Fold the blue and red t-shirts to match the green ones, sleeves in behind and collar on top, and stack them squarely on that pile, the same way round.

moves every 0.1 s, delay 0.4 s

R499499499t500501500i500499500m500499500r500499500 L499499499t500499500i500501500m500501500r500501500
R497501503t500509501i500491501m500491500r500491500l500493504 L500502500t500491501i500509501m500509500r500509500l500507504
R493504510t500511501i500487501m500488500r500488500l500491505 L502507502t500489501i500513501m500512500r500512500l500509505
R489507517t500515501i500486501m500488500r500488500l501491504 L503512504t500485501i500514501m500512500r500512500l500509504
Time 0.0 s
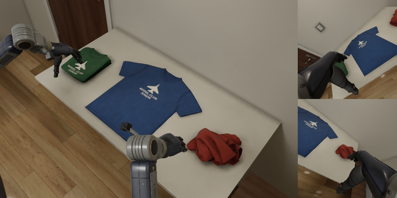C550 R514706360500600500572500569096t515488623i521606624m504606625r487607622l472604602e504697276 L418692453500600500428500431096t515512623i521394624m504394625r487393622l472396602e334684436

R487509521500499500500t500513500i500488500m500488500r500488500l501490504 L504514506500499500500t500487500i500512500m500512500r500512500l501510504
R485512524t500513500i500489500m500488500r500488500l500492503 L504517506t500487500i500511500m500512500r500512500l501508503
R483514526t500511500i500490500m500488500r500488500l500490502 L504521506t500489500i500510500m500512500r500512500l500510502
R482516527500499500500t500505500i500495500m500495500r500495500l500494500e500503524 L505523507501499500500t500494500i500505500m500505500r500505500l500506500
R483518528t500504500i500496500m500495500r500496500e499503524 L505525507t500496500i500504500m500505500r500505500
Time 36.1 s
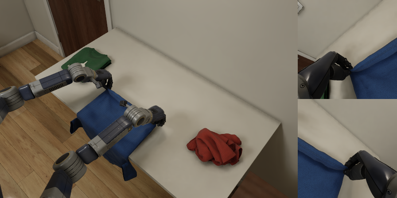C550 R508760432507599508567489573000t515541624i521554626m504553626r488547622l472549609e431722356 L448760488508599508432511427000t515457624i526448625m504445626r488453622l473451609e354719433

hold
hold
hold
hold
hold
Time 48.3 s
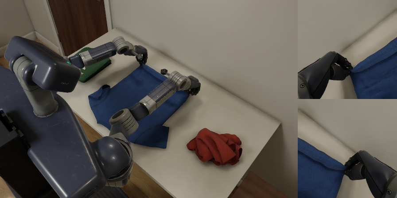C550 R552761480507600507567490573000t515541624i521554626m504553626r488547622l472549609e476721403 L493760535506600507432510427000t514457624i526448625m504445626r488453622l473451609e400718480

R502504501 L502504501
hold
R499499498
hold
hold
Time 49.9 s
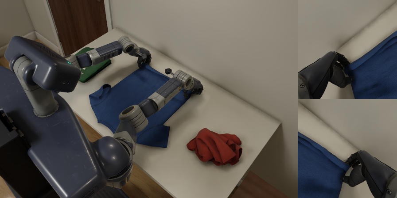C550 R555767482500600500568500574042t515517625i521574626m504574625r487578622l471575610e485717404 L495767537500600500432500427045t515483624i522424625m504423626r487427622l472421609e408716480

hold
hold
R504499503 L504499503
R508498507501500499500 L508498508
R511496510 L511496510
R510495510502500498500 L511494511
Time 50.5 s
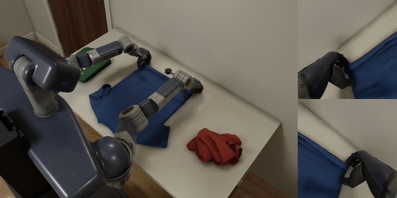C550 R555767482500600500568500574047t515516624i521578625m504578625r487578621l473580609e485717404 L495767537500600500432500427047t515484624i521422625m504422625r487422622l473420609e408716480

R508491507504500496500 L509491508503500498500
R504489504506500496500 L505488504505500495500
R502484502506500495500 L502484503506500494500
R501481501506500494500 L502481502506500495500
R501479499506500495500 L502479501506500495500e492496503
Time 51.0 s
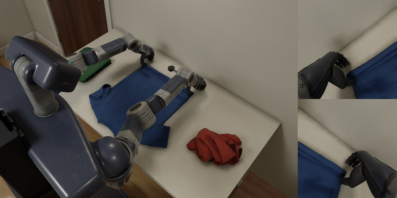C550 R560766488503600503568496574047t515516624i521578625m504578625r487578621l473580609e493712404 L500766543500600500432500427047t515484624i521422625m504423625r487422622l473420609e415713481

R501477499506500496500 L502477500506500495500
R501478499505500496500 L501478499505500496500
R500483498503500496500 L500482498503500497500
R499490498502500498500 L500489498502500498500
hold
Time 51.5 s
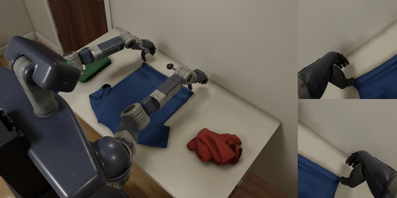C550 R562756490512598514567482572047t515516624i521578625m504578625r487578621l473580609e487715405 L502756545510599511433515427047t515484624i521422625m504423625r487422622l473420609e411713482

hold
hold
hold
hold
R495499498499500500500t500509500i500492500m500492500r500492500l500494500 L499499493t500492500i500508500m500508500r500509500l500506500
R490500497499500501500t500505500i500498500m500499500r500495500l500495500e493498502 L498499487499500501500t500496500i500502500m500501500r500506500
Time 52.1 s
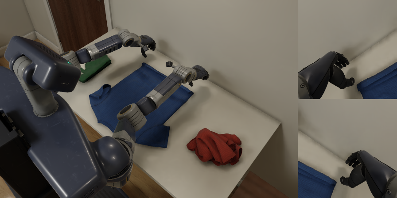C550 R562750490516597518566476571047t515516624i521578625m504578625r487578621l473580609e484716405 L503750546514598516434521428047t515484624i521422625m504423625r487422622l473420609e408712482

R487501497499500501500t501515497i500493499m500496499r500495500l500494500 L498500483t501485497i500507499m500503499r500505500l500506500
R485501496498500501500t500504500i500496500m500495500r500496500l500495500 L498501481499500501500t500496500i500504500m500505500r500505500l500506500
R483503495498500502500m500495500r500495500l500495500 L498503480499500501500m500504500
R483504496498500502500t499499502i500497501m500496501 L498505479498500502500t499501502i500503501m500504501r500503500
R484507496498500502500t500505499i500498500m500499500 L497506480t500496500i500502500m500501500
R486507495498500502500t501519495i500491498m500495499 L496507482499500501500t501483496i500509498m500505499e495504499
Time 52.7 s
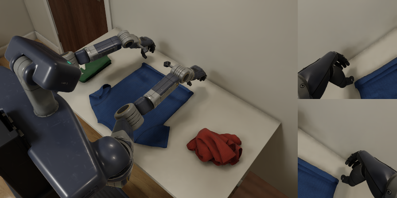C550 R558750490515597517566477572036t515523624i521573625m504575625r487572621l472575609e480716405 L502750541513598515433520428037t516478624i521427625m504426625r487428622l472426609e406713482

R487508495498500503500t500499500i500499500m500498500 L496508485498500502500t500495499i500503500m500502500
R488509495498500503500 L495508488t499504501i500499501
R489512495498500502500 L494511489499500501500i500496501
R491514494498500501500 L493514490499500501500
R493515495t500499500 L495516492499500501500
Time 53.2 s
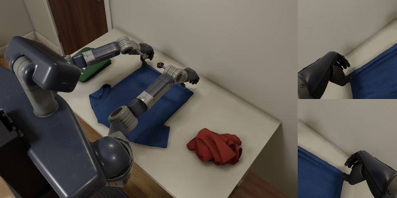C550 R549754488512598513567483572021t516532623i521566625m504568625r487568621l472570609e475719404 L500754531511599512433516428022t516470624i521434625m504432625r487432622l472430609e402717481

R494517496 L496518494499500501500
R497517497500500501500 L498517497
R500515498 L499515498
R501512498 L500512499
R500510498 L500509499
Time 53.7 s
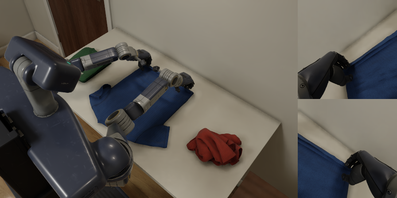C550 R544761486509599509567487573026t515526625i521567625m504567625r487568621l472570609e471722402 L497761526509599510433513427026t515473625i521433625m504433625r487432622l472430609e399721478

L500504498
R499502499
Lt501501500
R500502499
Rt500496500i500503500m500503500r500504500l500503500 Lt502504500i500497500m500497500r500497500l500497500
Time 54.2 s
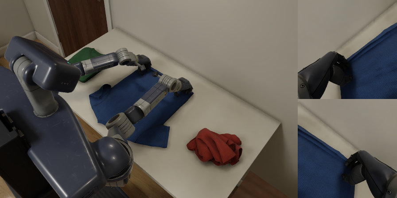C550 R543769485508599509567488573026t515526624i521567625m504567625r487568621l472570609e472725401 L497768525509599509433513427026t514474625i521433625m504433625r487432622l472430609e399725476

R501502500t500485500i500512500m500512500r500512500l500511500 L501502500t502514500i500489500m500489500r500489500l500489500
R502502501499500500500t501474499i500520500m500515500r500520500l500519500 L502502501t502526499i500481500m500484500r500485500l500481500
R502502501t501463498i500525500m500521500r500518501l500520498 L502502501499500501500t502537498i500476500m500478500r500479500l500477497
R501502500499500501500t502457494i500524500m500525500r500524501l500519495 L502502501t503541496i500477500m500474500r500478501l500478494
R501503500t502462491i500517499m500523500r500518500l501512495 L501504501t502540491i500480499m500477500r500477500l500485494e504496502
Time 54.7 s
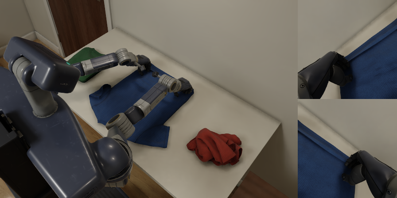C550 R543769485508599509567488573026t515527624i521568625m504568625r487568621l472570609e472725401 L496769525508599509433512427026t514473624i521432625m504432625r487431622l472430609e399725476

R502503501i500508499m500515499l500510495 L501504501t502526491r500485499
R502501501500500500500t501489494i500504499r500507499l500506497 L501502500500500500500t501514492l500497498
R502499501t500499498 L502500501500500500500t500503498
R502498501500500500500t499505502 L502498501500500500500t499496502i500499500
R502498501t498514507 L503498501500500500500t498486508
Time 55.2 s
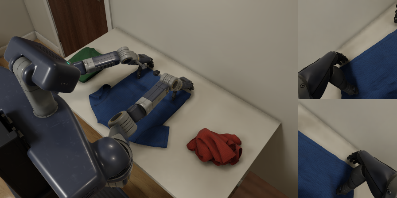C550 R544769486507599508568490573096t516480620i521602625m504600626r487600623l472599605e475723402 L498769527507599508432511427096t517517621i521400625m504399626r487401623l472399604e401723477

R502498501500500501500t498515507 L502498501t499484508
R502499501499500501500t499512505 L502499501499500501500t498485506
R502500500t500509504 L502500501t499487505
R502500501t500507503 L502501502t499489504
R502500501500500500500t500506502 L502501502
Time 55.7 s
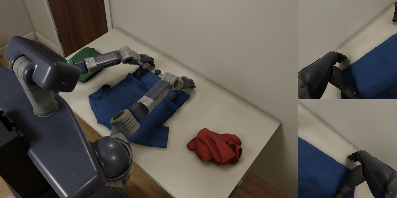C550 R545769488507600507568490573096t516476617i521604625m504606625r487607622l472605602e477722402 L499769528507600507432510427096t517526617i521394624m504394626r487393622l473399604e403722478

R503501501t500505501 L502502502500500500500t500492502
R503501501500500501500t500504501 L502502502
R502501502 L502502502500500500500
R502501502500500500500 L503502501
R503501501t501502501 L502501501500500501500t500497501
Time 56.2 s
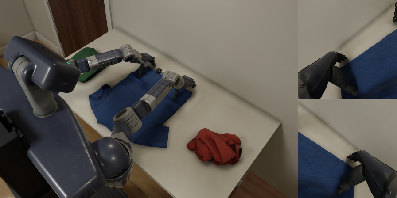C550 R546769489505600506568492573096t515488623i521604625m504606625r487607622l472605602e480719403 L500769529505600506432508427096t515512623i521394624m504394626r487393622l473399604e405720478

R503500501500500500500 L502501502
R502500501 L502501502t501498501
R502501501500500500500 L502501501500500500500t501498501
R502500501500500500500 L502501501
R502500501500500500500 L502501502
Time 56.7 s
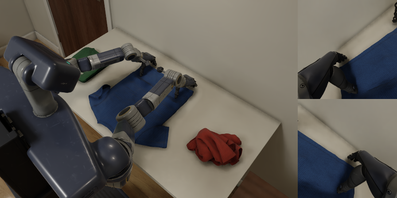C550 R547769490504600505568494573096t515489623i521604625m504606625r487607622l472605602e483717404 L501769530504600504432506427096t515509624i521394624m504394626r487393622l473399604e408719479

R503500501500500500500t501502500 L502500502500500500500t501497501
R503500501 L503500501t501497501
R502500501500500501500t501501500 L503501501500500500500
Lt501498500
L500500499t501499500
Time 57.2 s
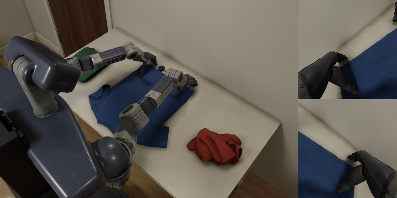C550 R549769492503600504568495573096t515489623i521604625m504606625r487607622l472605602e487715405 L502769532503600503432505427096t515512623i521394624m504394626r487393622l473399604e410718479

Rt499500500
hold
Lt500499500
hold
hold
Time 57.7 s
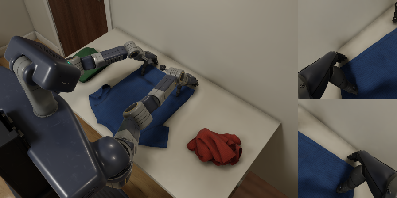C550 R550769493502600503568496573096t516489623i521604625m504606625r487607622l472605602e490713405 L503769532503600502432504427096t515511623i521394624m504394626r487393622l473399604e412717479

hold
Rt500500499 Lt500498500
hold
Lt500497500
Rt500502500
Rt500503501
Rt500503501
hold
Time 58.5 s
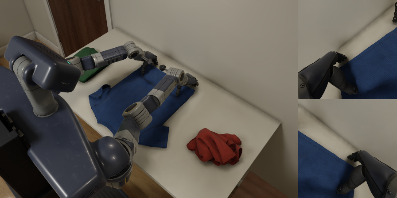C550 R549769493502600503568496573096t515488622i521604625m504606625r487607622l472605602e489713405 L503769532503600503432504427096t515510623i521394624m504394626r487393622l473398604e412717479

hold
hold
hold
hold
hold
Rt500502500
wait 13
Lt501499501
hold
hold
Lt501498500
Lt500499500
hold
hold
Rt501500500
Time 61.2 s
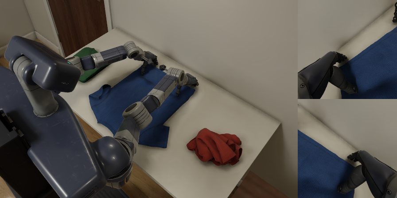C550 R549769493502600503568496573096t515492622i521604625m504606625r487607622l472605602e489713405 L503769532503600503432504427096t516509623i521394624m504394626r487393622l472397603e412717479

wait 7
R499498498t500503502i500499500m500498500r500499500l500499500 L500498499t500498501i500501500m500501499r500501500l500501501
R498491496t499517503i500491501m500490500r500491500l500493504 L499490499500501500500t500484502i500509501m500509499r500509500l500508504
R497482495t499518502i500489500m500487500r500488500l500492505 L497481498500502500500t500483502i500513501m500512500r500512500l500509505
R497475495t499513500m500487500r500489500 L495474498500502500500t499486500i500514500m500513500r500512500l500508504
R496472494t500507499i500497498m500487500r500489500l500493503e490492505 L494471498501504500500t499491499i500512500m500513500r500512500l500510503e493489507
R495474494t500507499i500493499m500488500r500489500l500492503 L491477498501506501500t500491499i500513500m500512500r500512500l500512502e489490505
R495478494t500502500i500488500m500488500r500489500l500488503 L488484497501508501500t500490500i500513500m500512500r500512500l500512501
R496481494t500503500i500488500m500495500r500490500 L485489498502511501500t500496500i500511500m500512500r500512500l500510500
